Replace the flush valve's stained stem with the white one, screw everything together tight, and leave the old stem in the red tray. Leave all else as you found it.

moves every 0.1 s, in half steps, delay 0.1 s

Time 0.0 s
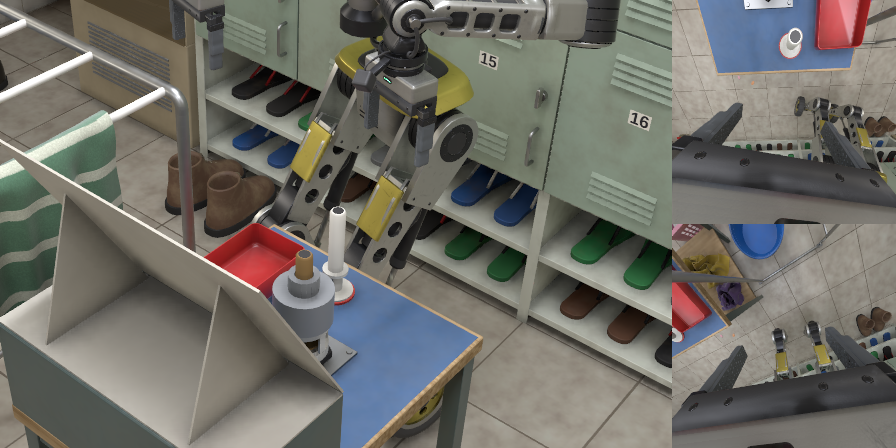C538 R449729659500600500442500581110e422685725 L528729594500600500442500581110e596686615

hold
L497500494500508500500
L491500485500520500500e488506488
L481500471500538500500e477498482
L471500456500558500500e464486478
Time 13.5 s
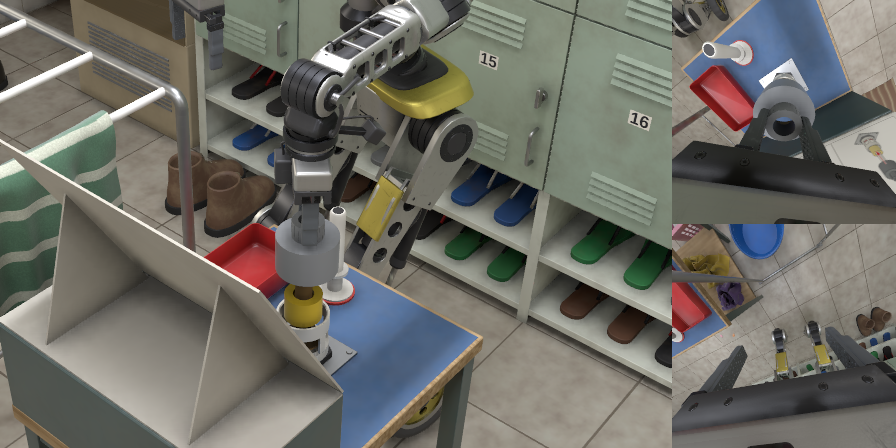C538 R449729658500600500442500581110e422685725 L497728543500600500503500400042e538677602

L584462517500584500500
L596488519500580498500e603486509
L598514518502582498500e603504509
L590534518502586500500e601524508
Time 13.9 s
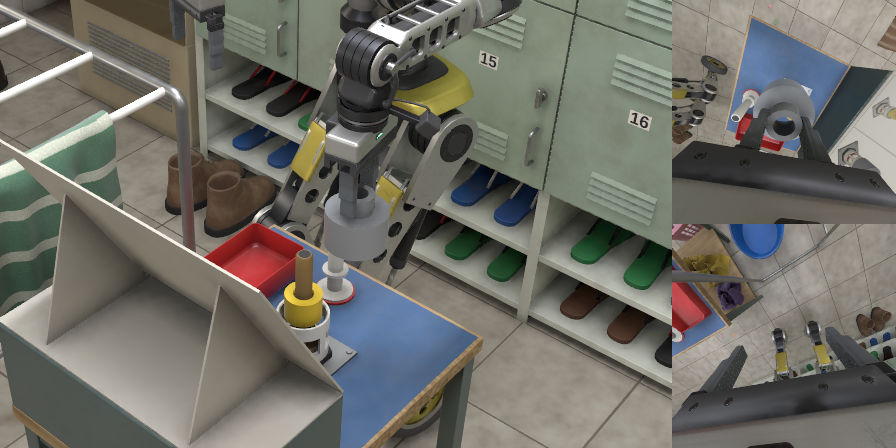C538 R449729658500600500442500581110e422685725 L516722546500600499444499417042e556672604

L571560513502588500500
L550582508500584498500
L525596506500574498500
L509600503500566500500
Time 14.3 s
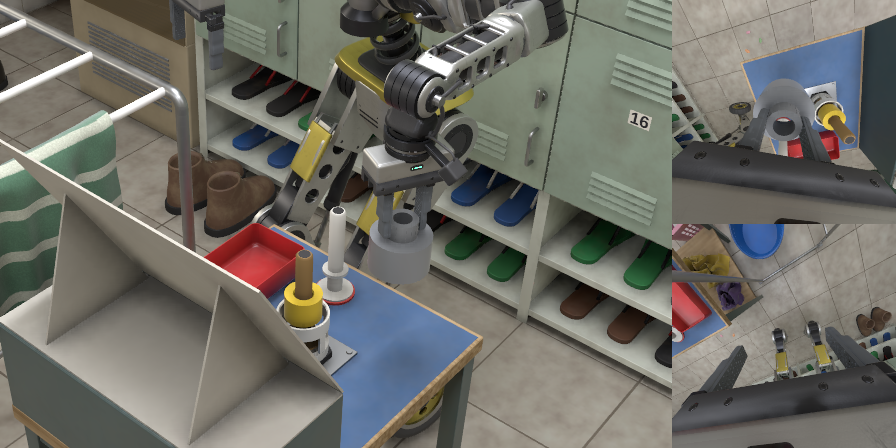C538 R449729658500600500442500581110e422685725 L529736548500600500406500466042e574680604

L502602500500562500500
L500602500500558500500
L500596500500556500500
L500586500500552500500
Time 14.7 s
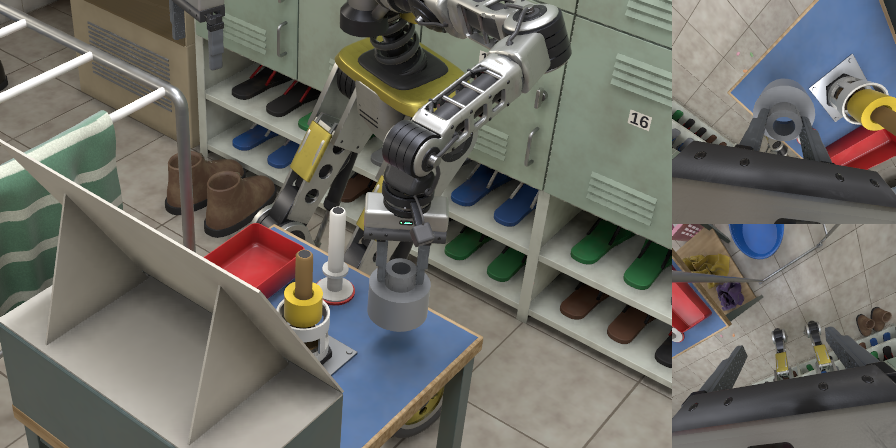C538 R449729658500600500442500581110e422685725 L530758548500600500401500511042e576688602

L498564500500538500500
L498544500500524502500
L500528500500512502500
L502520500
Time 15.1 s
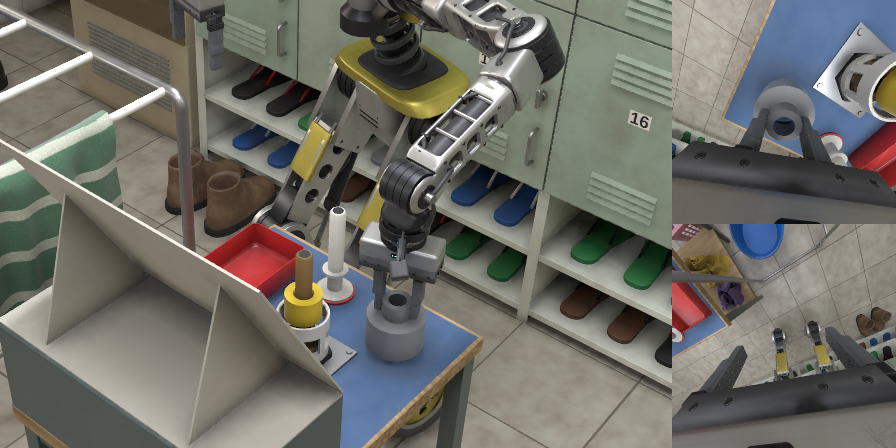C538 R449729659500600500442500581110e422685725 L530771548500600500407500536042e574692601

hold
hold
hold
L500502500500500500521
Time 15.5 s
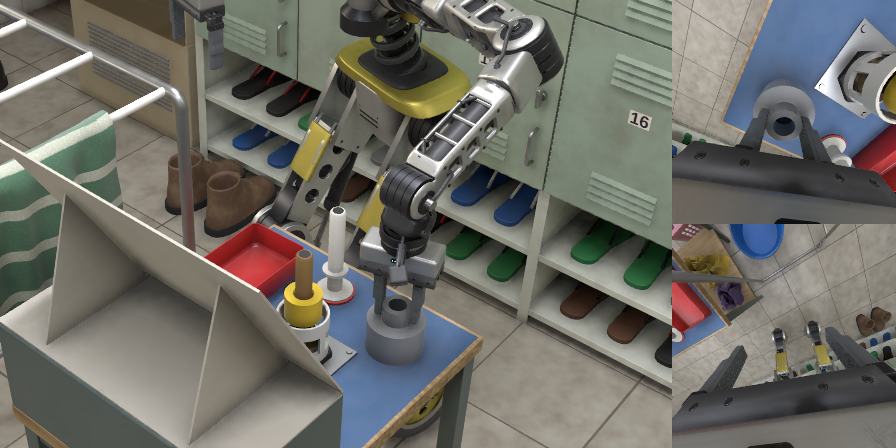C538 R449729659500600500442500581110e422685725 L530773548500600500407500536042e573693600

hold
hold
hold
L500498500500500500514
